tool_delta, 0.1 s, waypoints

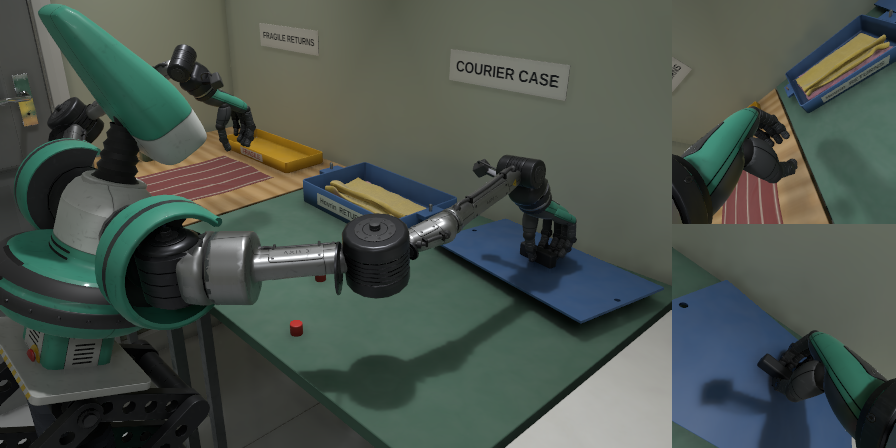R 378 555 1047, 0 100 0, 81 0 59, 13, tips 16 31 124, 20 60 126, 4 59 125, -12 57 122, -28 57 109. L -240 420 1366, 0 100 0, -75 0 -66, 34, tips 15 -23 124, 21 -71 126, 4 -71 126, -12 -72 122, -27 -73 110. Base. Camera 601, -1 42 91, 100 2 0

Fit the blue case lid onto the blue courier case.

R500500474500500499487t500514496i500492498m500496498r500499500l500500501 L499501500501500501501t500499500r500501500l500500500 B500500500
